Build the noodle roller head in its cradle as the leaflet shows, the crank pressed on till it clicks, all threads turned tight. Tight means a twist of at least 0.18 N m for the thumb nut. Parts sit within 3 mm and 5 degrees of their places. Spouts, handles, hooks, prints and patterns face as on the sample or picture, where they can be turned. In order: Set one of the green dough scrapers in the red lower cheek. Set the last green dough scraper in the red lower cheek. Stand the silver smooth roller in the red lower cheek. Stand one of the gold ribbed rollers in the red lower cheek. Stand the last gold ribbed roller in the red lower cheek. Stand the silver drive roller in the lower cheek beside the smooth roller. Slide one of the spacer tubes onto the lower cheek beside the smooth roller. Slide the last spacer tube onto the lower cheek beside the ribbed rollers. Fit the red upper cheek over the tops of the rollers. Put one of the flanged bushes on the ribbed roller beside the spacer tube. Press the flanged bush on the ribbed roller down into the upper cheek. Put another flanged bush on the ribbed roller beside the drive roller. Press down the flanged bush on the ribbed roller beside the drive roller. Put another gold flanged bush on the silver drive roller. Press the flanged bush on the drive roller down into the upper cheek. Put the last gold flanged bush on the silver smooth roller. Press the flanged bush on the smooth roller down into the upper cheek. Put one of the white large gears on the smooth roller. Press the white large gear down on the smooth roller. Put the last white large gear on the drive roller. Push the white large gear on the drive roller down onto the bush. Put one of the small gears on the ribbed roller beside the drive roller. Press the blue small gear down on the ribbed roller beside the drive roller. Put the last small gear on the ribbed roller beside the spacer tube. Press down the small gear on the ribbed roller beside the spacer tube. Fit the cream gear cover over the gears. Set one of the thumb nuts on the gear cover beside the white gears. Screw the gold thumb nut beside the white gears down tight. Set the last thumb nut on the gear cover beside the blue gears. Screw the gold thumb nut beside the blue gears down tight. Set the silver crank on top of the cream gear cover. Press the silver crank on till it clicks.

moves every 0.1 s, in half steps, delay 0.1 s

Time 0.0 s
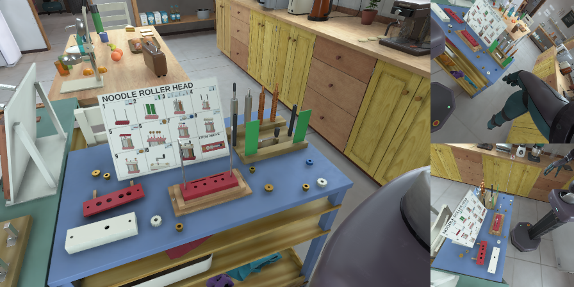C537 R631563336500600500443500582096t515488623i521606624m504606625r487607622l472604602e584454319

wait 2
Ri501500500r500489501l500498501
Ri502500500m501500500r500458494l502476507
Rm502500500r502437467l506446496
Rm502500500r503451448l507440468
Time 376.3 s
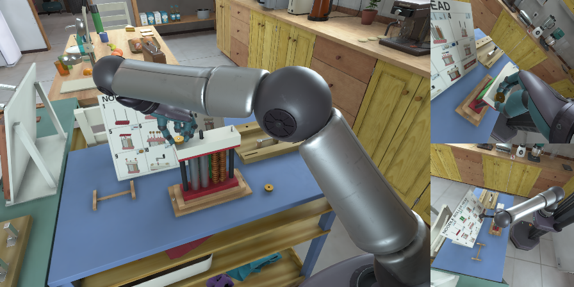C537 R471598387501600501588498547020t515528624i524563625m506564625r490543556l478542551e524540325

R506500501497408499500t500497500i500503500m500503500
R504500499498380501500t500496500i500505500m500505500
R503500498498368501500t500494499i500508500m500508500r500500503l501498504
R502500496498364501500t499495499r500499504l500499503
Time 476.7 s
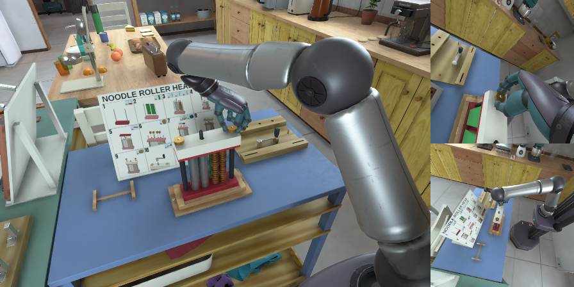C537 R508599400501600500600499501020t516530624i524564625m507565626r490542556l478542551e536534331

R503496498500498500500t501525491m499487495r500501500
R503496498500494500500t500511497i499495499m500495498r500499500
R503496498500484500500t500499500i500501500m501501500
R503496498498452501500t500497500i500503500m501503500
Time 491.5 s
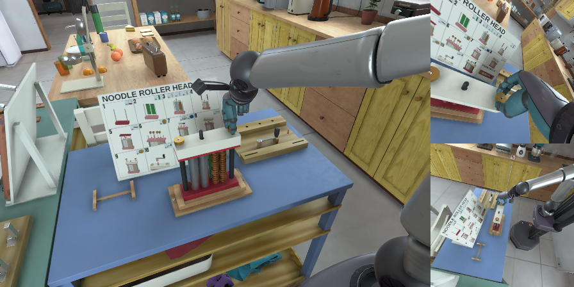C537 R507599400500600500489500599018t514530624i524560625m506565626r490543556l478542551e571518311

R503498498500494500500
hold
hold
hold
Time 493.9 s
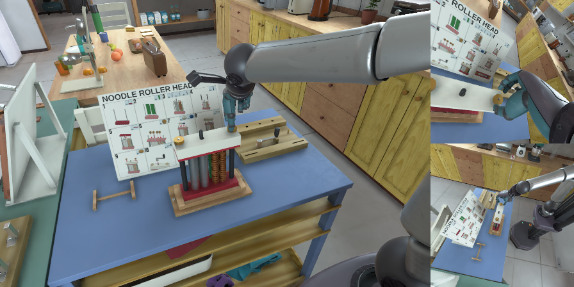C537 R507595400500600501498499600037t515521624i523573625m506572626r490540561l478539556e570518311

Rr500500502
Rr500500502l500500502
R504488499t500504500i500496500m501496499r500500503
R506474501
R515464519501498502500i500499500m500498499
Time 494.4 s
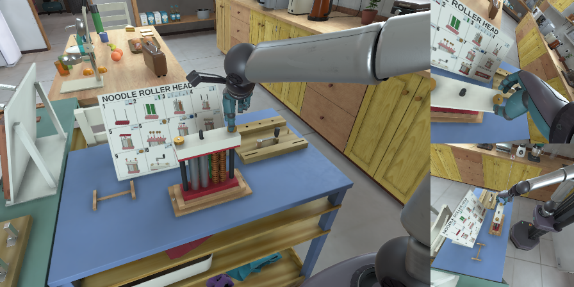C537 R507595400500600501498499600035t515522624i523572625m506571625r490540565l478539560e570518311

R532470546501492502500t501514497i500494499m499493498r500500498l501500498
R549494571503488501500t500504500i500498500m500498500r500501500l501500500
R560528588503484501500t501512497i500493499m500494499r500500498l500500498
R563556593503482501500t499493502i500502501m500503502r500500501l500500501
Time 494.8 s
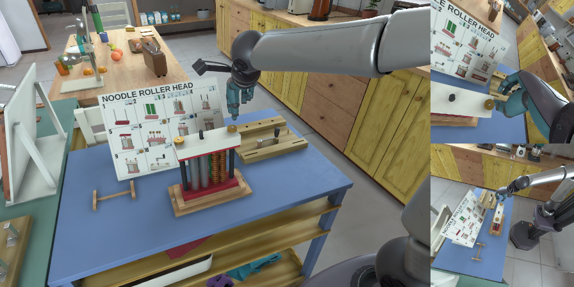C537 R510590406499600501495499600019t516532623i523566625m506565624r490540565l479539559e571518312

R565572596503482501500
R565578596504482502500t499492502m500504501
R564580594504482502500r500500501
R564580594504482502500
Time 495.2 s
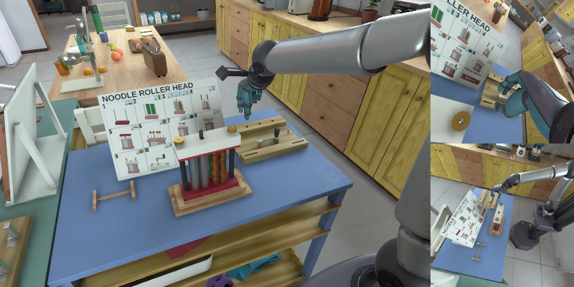C537 R520601422499600502484498599026t515526625i523568626m506568626r490540566l479539560e570520322

R564580594504484502500
R562584591504484502500
R557592584504486502500
R549602571503486501500
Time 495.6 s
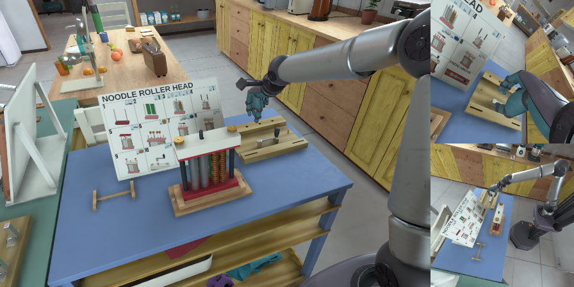C537 R530615438498600503474496597027t515526625i523568626m506568625r490540566l479539560e573526337

R539610556503490501500
R528608539503492501500
R517598522
R509580511
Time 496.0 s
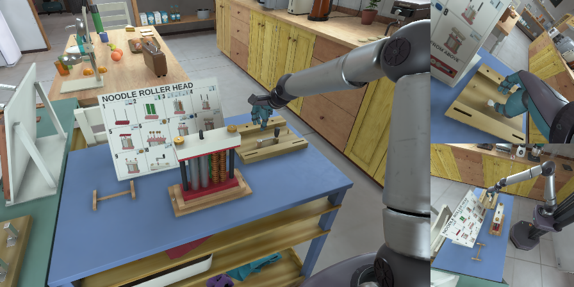C537 R537633449497600504468495595027t515526625i523568626m506568625r490540566l479539560e578535352

R506560501
R502538499
hold
hold
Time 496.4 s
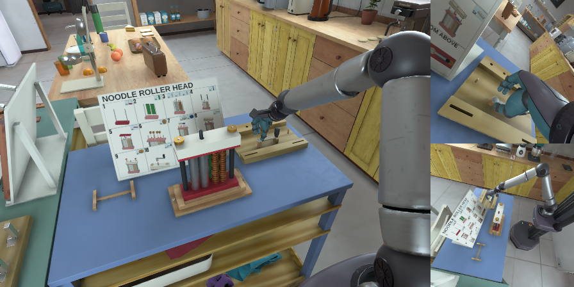C537 R538644451497600505467495594027t515526625i523568626m506568625r490540566l479539560e578540358

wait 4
R499498498
hold
hold
hold
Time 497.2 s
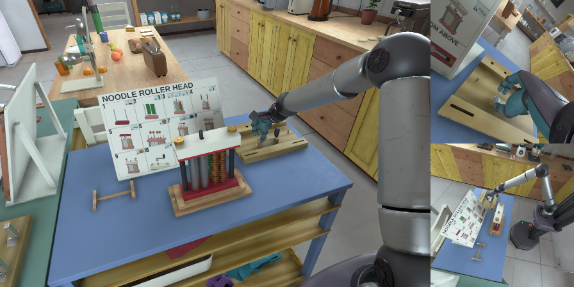C537 R538645451497600505467495594027t515526625i523568626m506568625r490540566l479539560e577540359

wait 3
R501512497t500506500i500494500m500495500
R502524496500502500500
R504532495t500506500i500493500m500495500
R504530495t500505500i500493500m500495500
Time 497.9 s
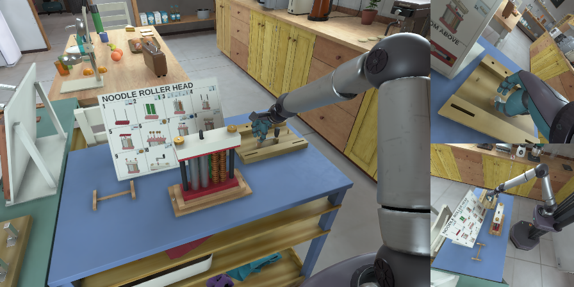C537 R538647451497600505467495594019t515530625i523564626m506564625r490540566l479539560e577541359

R502522496t500500499i500494500m500495500
Rt500500499i500499499m500497500
Rt501510497i499495498m500497498r500500499l500500499
Rt502519495i499492497m500495497r500500497l500500497
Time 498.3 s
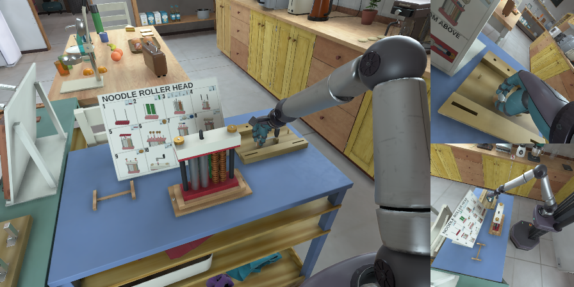C537 R538650450497600505468494595015t515530625i524559626m506560626r490540566l479539560e575542361

Rt502524493i498489497m500492496l501500497
Rt502522493i498489496r500500497
Rt502520493m499490496r500500497l501501498
R502502499l500500498
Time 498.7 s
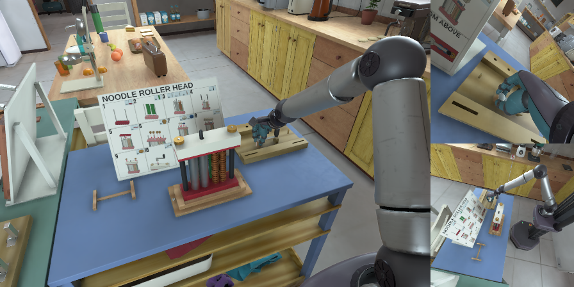C537 R538651450497600505468494595012t515533624i524559626m506561625r490540562l479540556e575542361

Rr500500497l500500498
Rl500500498
Rr500501498l501498499
hold
hold
Rm500491496
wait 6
R502484499
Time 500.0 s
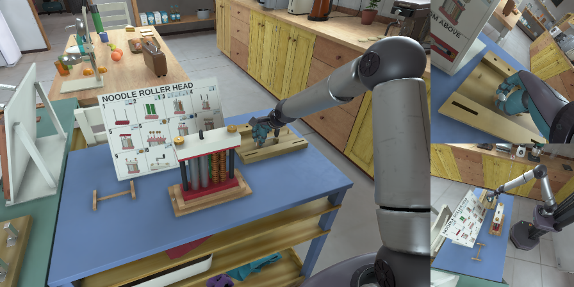C537 R538651450497600505468495595012t515533624i524558626m506561625r490541559l479538554e575542361

R502464499
R502430499
R501402497
R497380495e523458451
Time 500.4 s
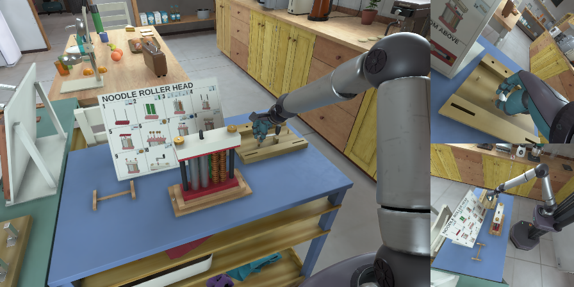C537 R538644450497600505468495595011t515533624i524558625m505561625r490541559l479538554e576540359

R492368488
R479366475501500497500
R467370460
R446388440501500494500
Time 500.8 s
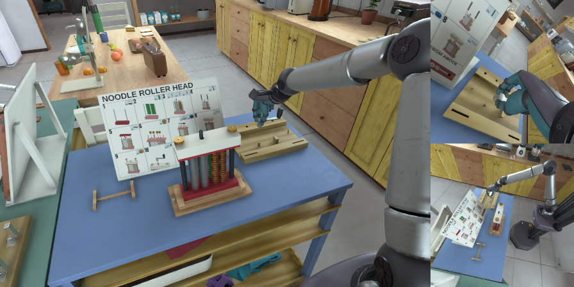C537 R536623448498600505468494595011t515533624i524558625m505561625r490541559l479538554e579533349

R434404424501500494500
R421422413502500492500
R417430406502500492500
R413438404502500492500
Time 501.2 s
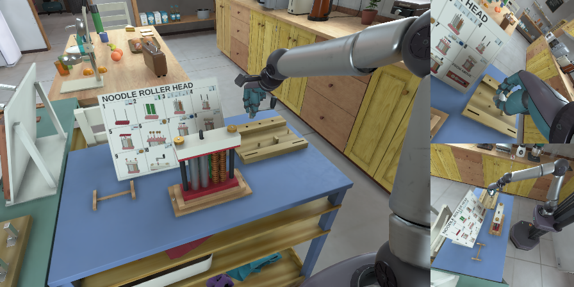C537 R525607436501600506468495595011t515533624i524558625m505561625r490541559l479538554e574525336

R413438404503500493500
R413440404503500493500
R415440403503500493500
R415440403502500492500
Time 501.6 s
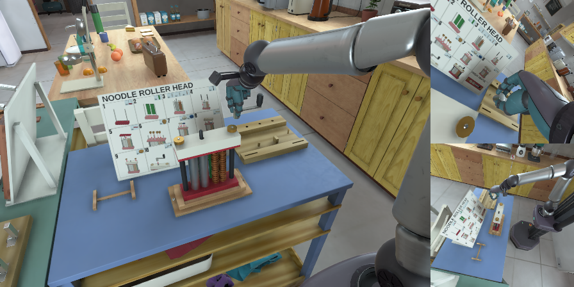C537 R511597420505600508468494594011t515533624i524558625m505561625r490541559l479538554e569520323

R415440403502500492500
R414442405502500492500
R419448409503500493500
R427462418503500493500
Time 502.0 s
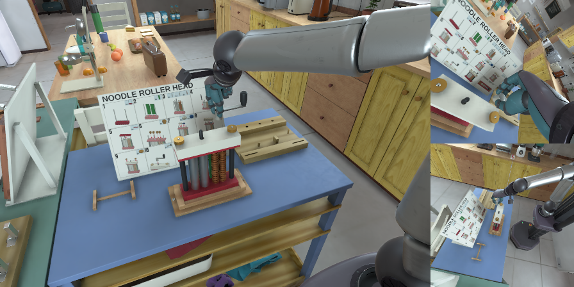C537 R496588404510599509468495594011t515533624i524558625m505561625r490541559l479538554e567519316

R440478430
R458498451
R479514471501498497500
R494516487
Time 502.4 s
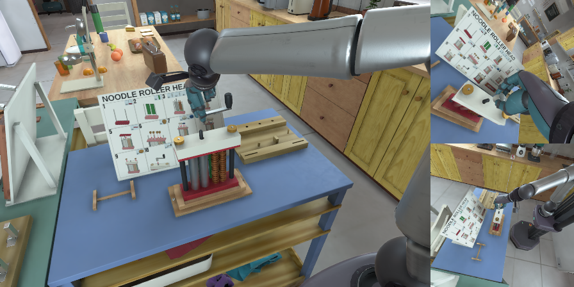C537 R487585393512599510467494594011t515533624i524558625m505561625r490541559l479538554e565519314

hold
hold
R502498499
hold
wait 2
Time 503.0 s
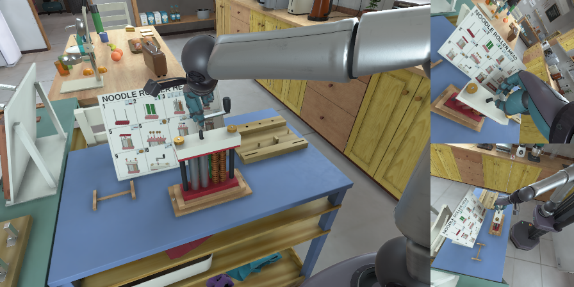C537 R486587392513599510467494594011t515533624i524558625m505561625r490541559l479538554e565519314

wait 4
R504498499
hold
hold
R503500498498500501500
R503504498495500503500
R504508499493500504500
R504508499493500507500
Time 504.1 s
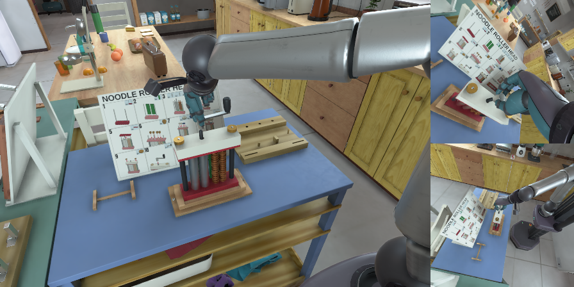C537 R486587392512599509467495594011t515533624i524558625m505561625r490541559l479538554e565519314

R504510499494500506500
R502508499
R502510499498500501500
R502510499
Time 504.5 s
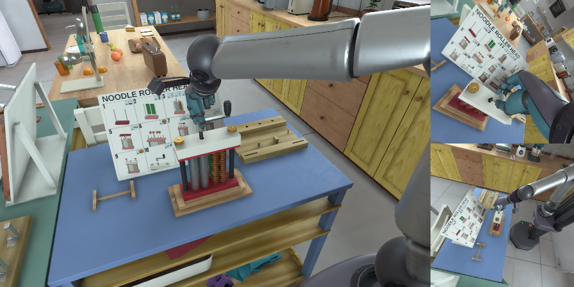C537 R486589392509599506467497594011t515533624i524558625m505561625r490541559l479538554e565519315

R503512498
R503512498
R503512498
R503512498
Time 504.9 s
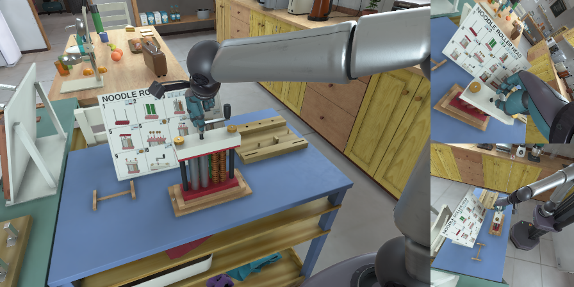C537 R486591392509599505467498594011t515533624i524558625m505561625r490541559l479538554e565519315

R503512498
R503512498
hold
R503504501
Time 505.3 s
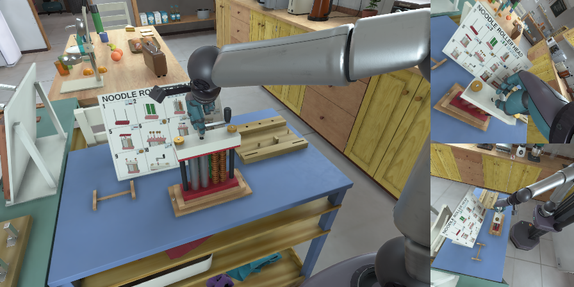C537 R486593392509599505467498594011t515533624i524558625m505561625r490541559l479538554e564519316

hold
hold
R503500498
hold
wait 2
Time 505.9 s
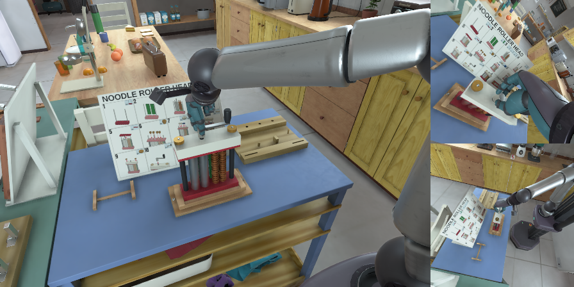C537 R486594392509599506467498594011t515533624i524558625m505561625r490541559l479538554e564519316

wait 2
Rt501510497i499495498m500495498
R504494499t500499500i500499500m500499500
R504484499t500498500i500502500m500502500
R504472499t500496500i500504500m500504500
R507466503t500496500i500507500m500506500r500500502l500500501
R510468505i499506500m500503500r500499503l500500503
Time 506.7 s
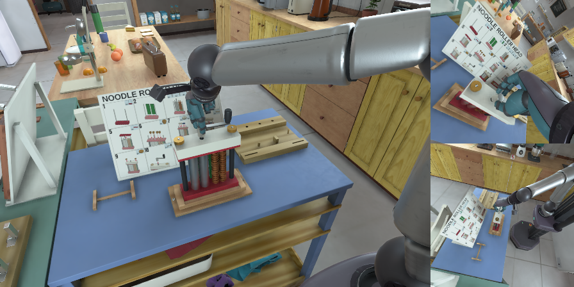C537 R486592392509599506467498594019t515529625i525562626m505564626r490541559l479538554e564519315

Rt500499500m501501500r500498503
R507490503i499501500r500499503
Rl500500501
Rr500500502
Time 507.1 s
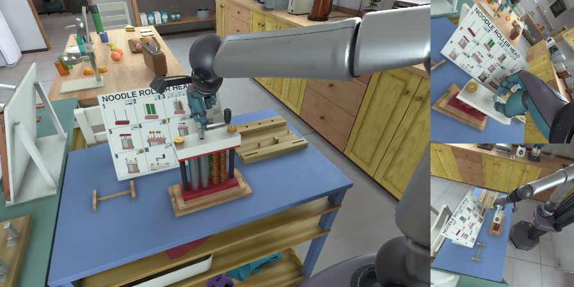C537 R487589393509599506467498594024t515528625i524566626m506566626r491539563l479538557e565519315

R504498499l500501501
Rr500500502
Rt500506500i500494500m500494500r499501502l500501502
hold
R503500498t500506500i500494500m500494500r500501501
R503502498t500505500i500494500m500494500
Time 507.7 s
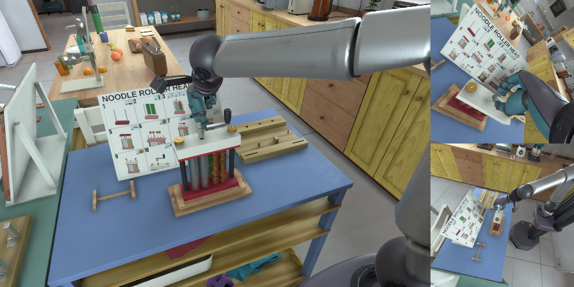C537 R487589393509599506467498594015t515532625i524562626m506562626r490540566l479539559e565519315

Rt500505500i500494500m500494500
R503502498t500505500i500493500m500494500
R503502498t500505500i500494500m500494500
R503502498t500506499
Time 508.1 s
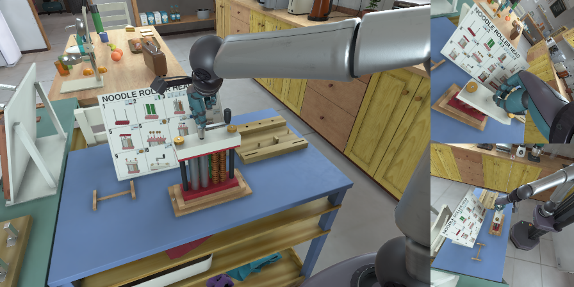C537 R487589393509599506467498594002t515538625i524555626m506555626r490540566l479539559e565519315

R504502499t500507498i499495498m500496498r500500499
R504502499t500510496i499494497m499495497r500500497l500501498
R504506499t501511496m499495497l501500497
R503512498t500504499i499498499m500498499r500500497l501501497
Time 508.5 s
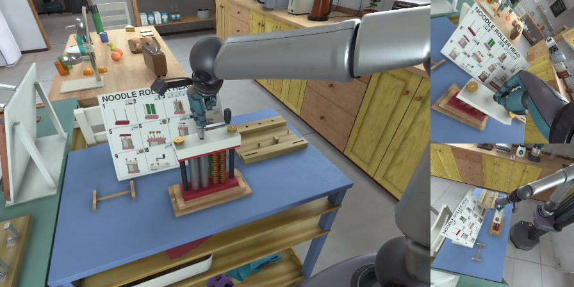C537 R487590393509599506467498594000t515542624i524550625m506551625r490540565l478539559e565519315

R503518498r500500497l501501498
R503524498r500500497l500500498
R503532498t501510496i499495498m499494497r500501498l500500498
R504538499t503517493i498492497m499491495r500501498
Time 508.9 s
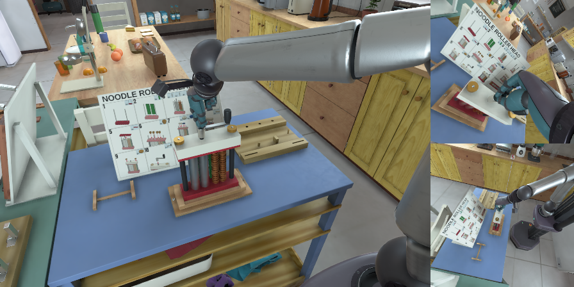C537 R487590393508599506467497594000t514543624i523550625m507551625r490540561l479540555e565519315

R504540499t503519492i497491496m499490495r500501498l500501498
Rr499501497
Rl500501498
Rr500501498
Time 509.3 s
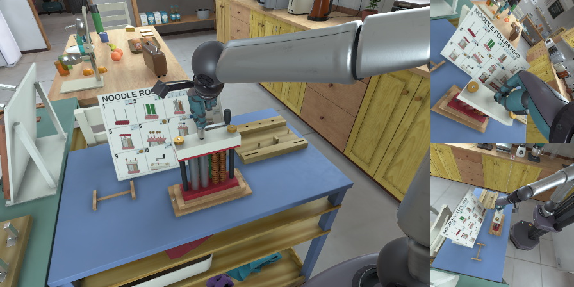C537 R487591393507599507467496594000t514543624i523550625m507550625r490542558l479541553e565519315

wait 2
R506522498
R506500498
R506460498
R507420493r499501499l500501499
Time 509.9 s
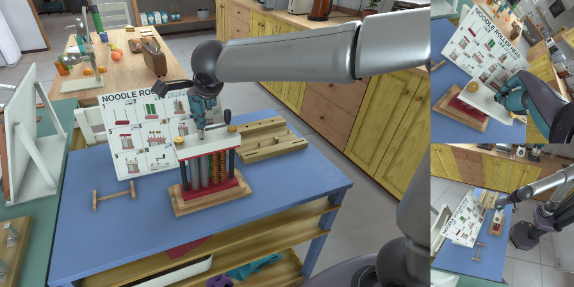C537 R487590393508599506467497594000t515544624i523550625m507550625r490542557l478541552e565519315

R514390470500500500500
R522394443
R530420425
R530448421
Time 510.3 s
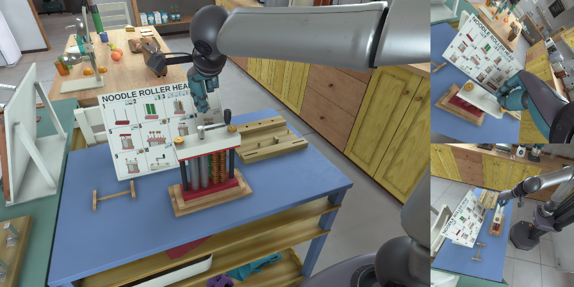C537 R489575388509599505467498594000t515544624i523550625m507550625r490543556l478542551e569518310

R524470434
R519484452
R513492472t501511496i499494498m499495497r500501498l500501498
Rt501502499i501499500m499499500l500500499
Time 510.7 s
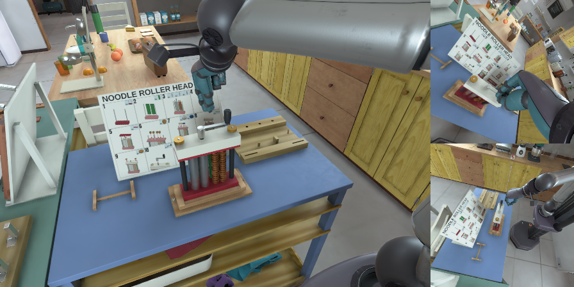C537 R493570377509599506467498594000t515544624i523550625m507550625r490543556l478542551e575517302

R504498495m499500500r500500501l501499501
Rt501502499r500498504l501498503
Rr500498504l501498504
Rr500499503
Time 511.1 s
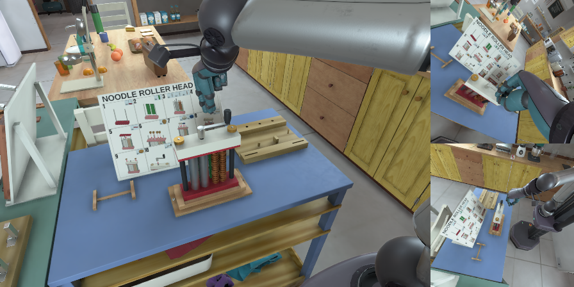C537 R493569376509599505467498594000t515542624i524551626m506551625r490542557l478541552e576517301

Rt501501499i500500499m500501500
Rt500493501i501508501m500508501r500499503l500500502
Rt500484500i500512500m500516500r500499505l500500503
Rt500482501i501517501m500517500r500500504l500500503
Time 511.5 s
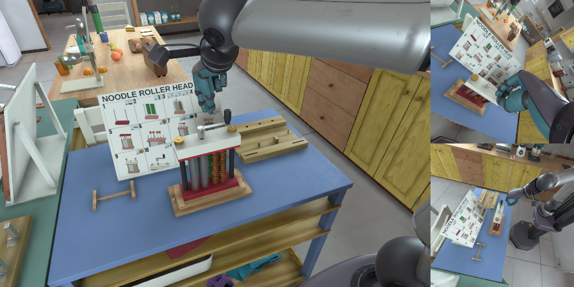C537 R493569376509599505467498594002t515539624i525555626m506556626r490541561l478540555e576517301

Ri499513500r500501503l500500503
Rr500500502
Rt500499500i499502500
Rr500499501
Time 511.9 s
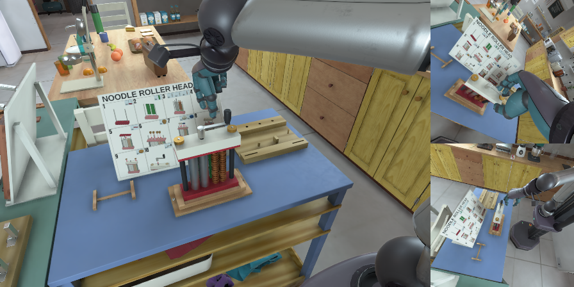C537 R493569376509599505467498594031t515524625i524570626m506570626r490541565l478540558e576517301

Rl501499501
hold
hold
hold
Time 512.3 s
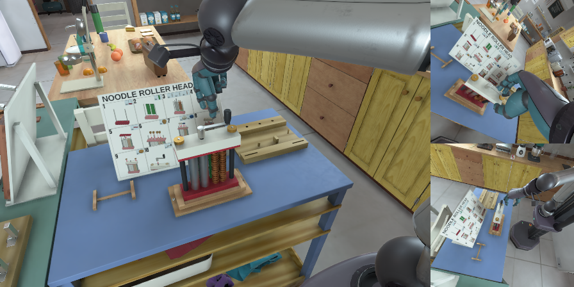C537 R493569376509599505467498594031t515524624i524570626m506570626r490540566l479539559e576517301

hold
hold
hold
hold
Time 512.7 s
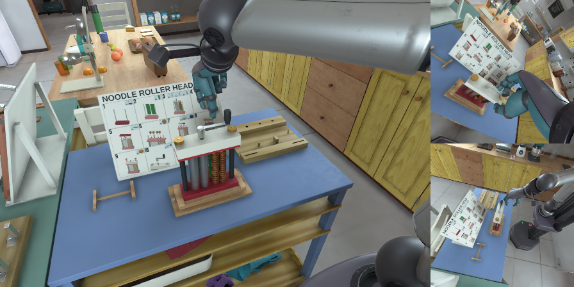C537 R493569376509599505467498594031t515524624i524570626m506570626r490540566l479539559e576517301

done
